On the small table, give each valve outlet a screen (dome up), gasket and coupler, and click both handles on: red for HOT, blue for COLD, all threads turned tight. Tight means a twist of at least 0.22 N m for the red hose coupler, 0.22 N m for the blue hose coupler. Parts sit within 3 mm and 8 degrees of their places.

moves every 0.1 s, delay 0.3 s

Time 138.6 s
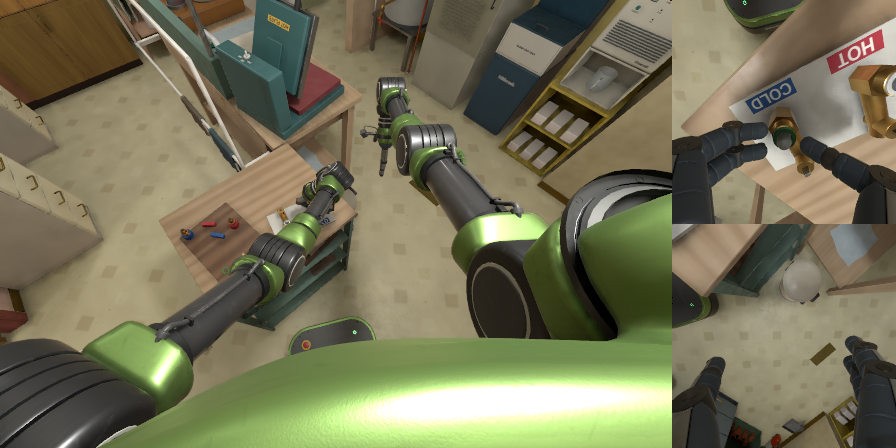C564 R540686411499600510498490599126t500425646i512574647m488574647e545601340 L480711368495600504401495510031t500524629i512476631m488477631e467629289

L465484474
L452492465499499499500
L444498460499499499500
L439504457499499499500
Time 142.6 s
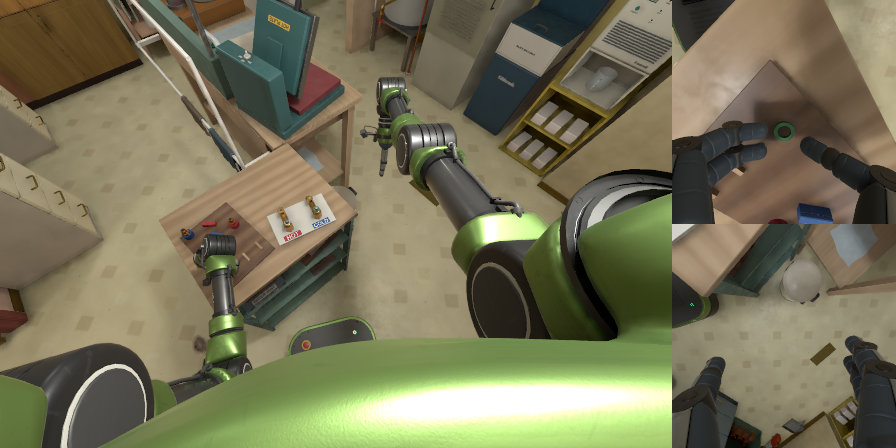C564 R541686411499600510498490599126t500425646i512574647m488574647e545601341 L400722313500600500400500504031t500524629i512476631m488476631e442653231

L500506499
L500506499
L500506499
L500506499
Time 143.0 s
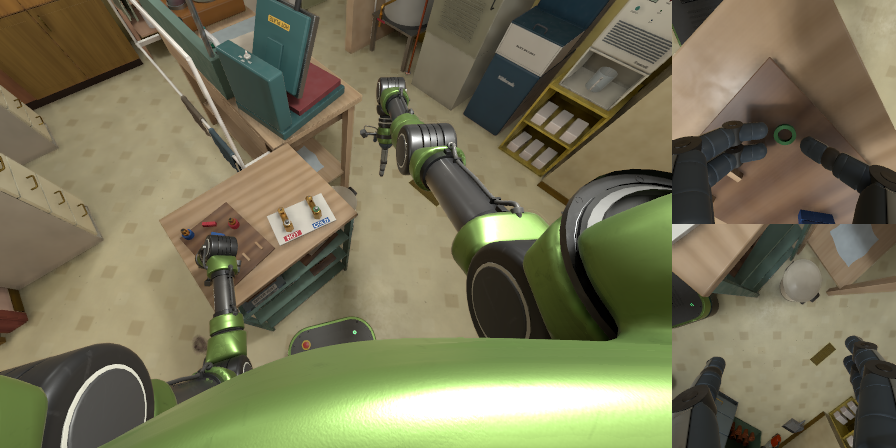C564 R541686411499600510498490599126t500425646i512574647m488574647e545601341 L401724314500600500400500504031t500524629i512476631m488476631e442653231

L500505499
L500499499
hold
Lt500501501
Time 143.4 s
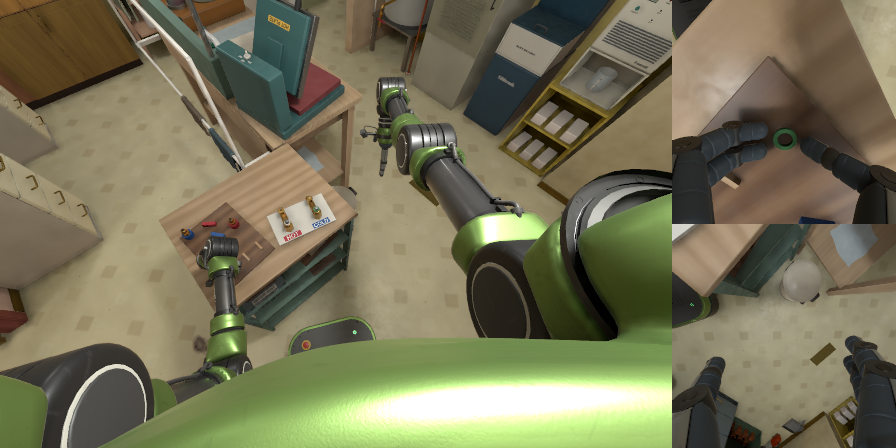C564 R541686411499600510498490599126t500425646i512574647m488574647e545601341 L400726314500600500400500504031t500524629i512476631m488476631e442653231

hold
hold
hold
Lt500495500i500506499m500505499
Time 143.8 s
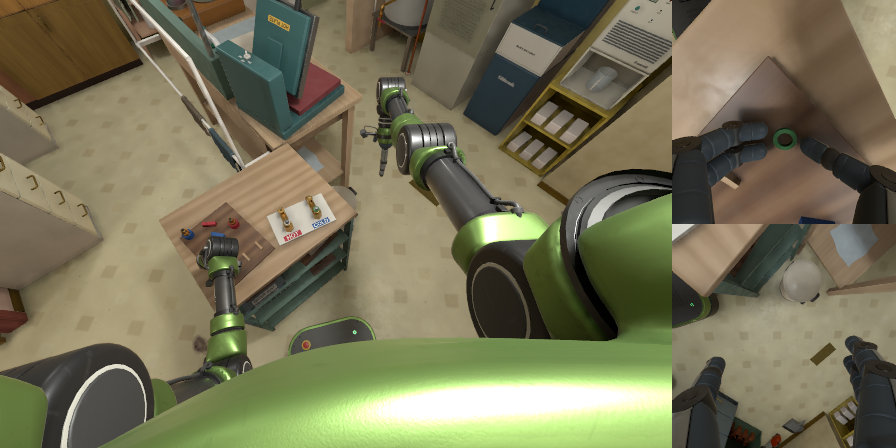C564 R541686411499600510498490599126t500425646i512574647m488574647e545601341 L400726314500600500400500504031t500524629i512476631m488476631e442653231

Lm500505500
Lt500495500m500505500
Lt500495500i500505500m500505500
Lt500495500i500505500m500505500
Lt500495500m500505500
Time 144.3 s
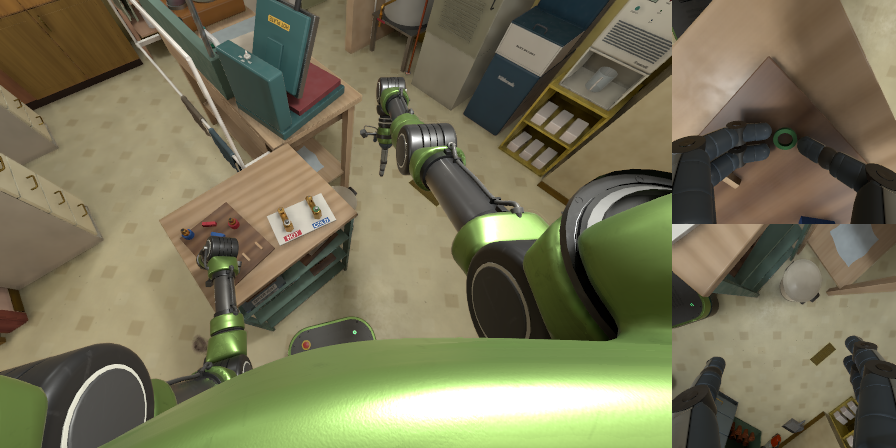C564 R541686411499600510498490599126t500425646i512574647m488574647e545601341 L400726314500600500400500504023t500520629i512481630m488481631e442653231

Lt500495500i500505500m500505500
Lt500499500i500500501m500505500
Lt500499499i500501499m500501499
L500501499t500497498i500502498m500502498
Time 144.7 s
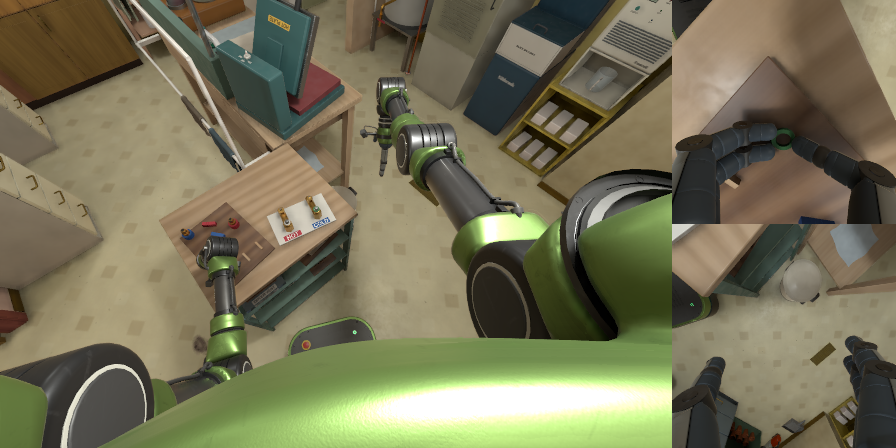C564 R541686411499600510498490599126t500425646i512574647m488574647e545601341 L400725314500600500400500504014t500515630i512485631m488485631e442653231

hold
Lm500502499
Li500503499
Lm500503499
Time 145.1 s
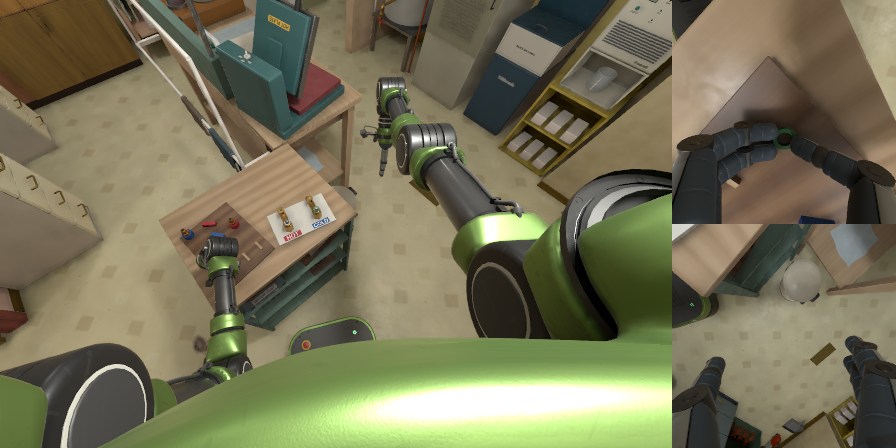C564 R541686411499600510498490599126t500425646i512574647m488574647e545601341 L400725314500600500400500504012t500514629i512485630m488486631e442653231

Lt500497499i500504499
hold
Lm500503498
L500499499
L500495499
L502490500
L506484504
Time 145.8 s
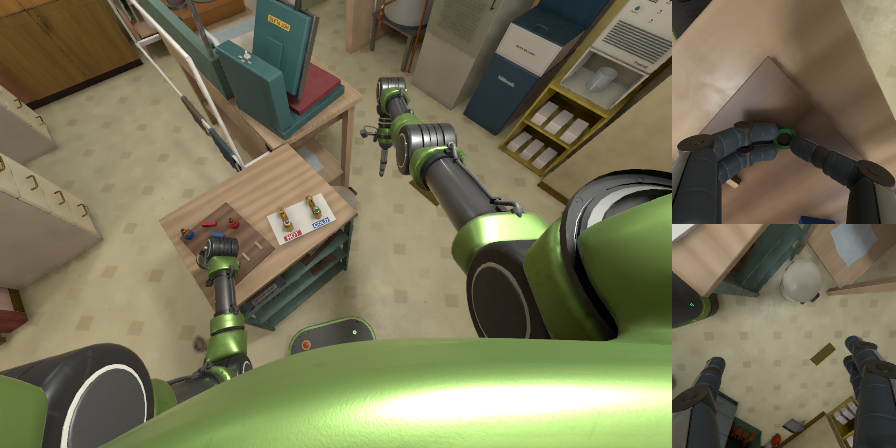C564 R541686411499600510498490599126t500425646i512574647m488574647e545601341 L400725314500600500400500504012t500514629i512486631m488486631e442653231

L514479509
L525476518
L535476526
L544476534500499500500
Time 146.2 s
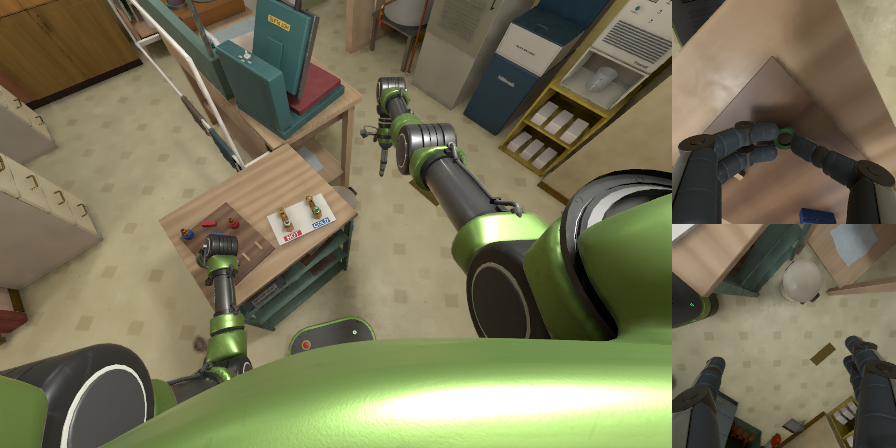C564 R541686411499600510498490599126t500425646i512574647m488574647e545601341 L402721315500600500400500504011t500515629i512486631m488487630e442653231

L549478538
L552479540t500495498m500502500
L553481540499499499500
L554481541
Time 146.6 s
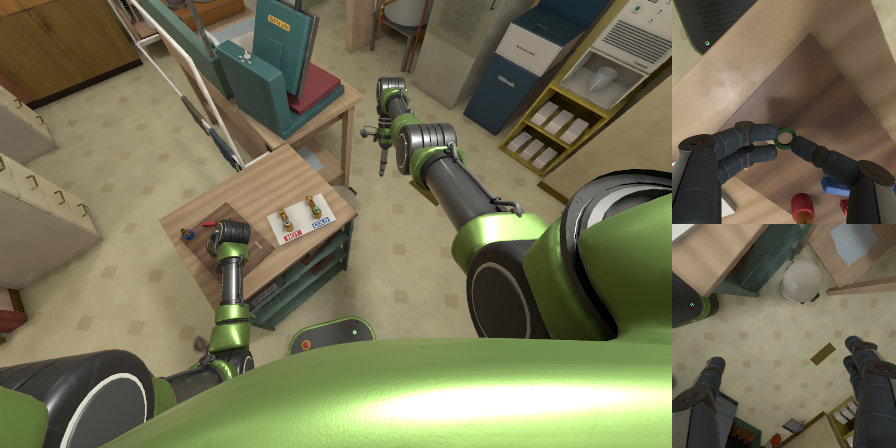C564 R541686411499600510498490599126t500425646i512574647m488574647e545601341 L414714324499600500400499503011t500515629i512486631m488487630e441652238

L555482541
L555482541500499500500
L553484540
L550487537
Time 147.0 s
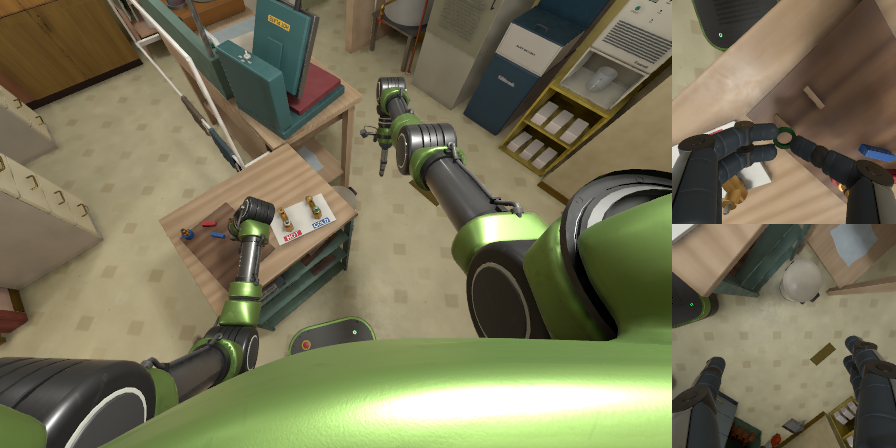C564 R541686411499600510498490599126t500425646i512574647m488574647e545601341 L431708337499600499400499502011t500514629i512486631m488486631e443651251

L544490533
L534496526
L524501518
L514505510
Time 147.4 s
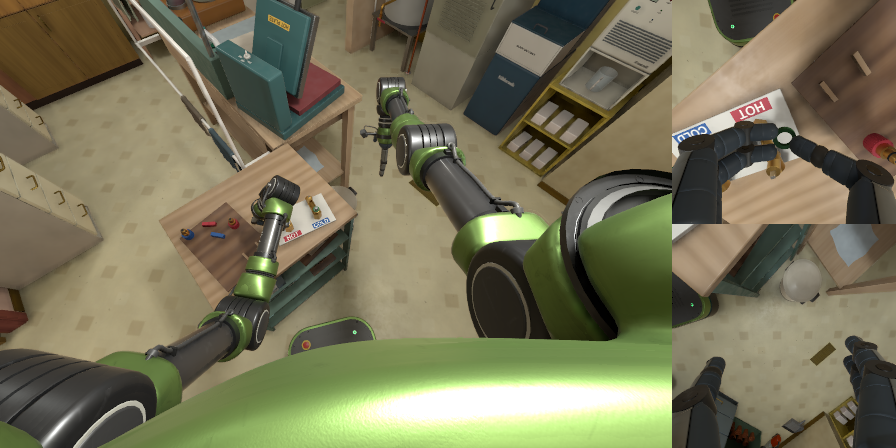C564 R540686411499600510498490599126t500425646i512574647m488574647e545601341 L447704350499600499400499501011t500514629i512486631m488486631e449646265

L507506504
L502505501
L500504499
hold
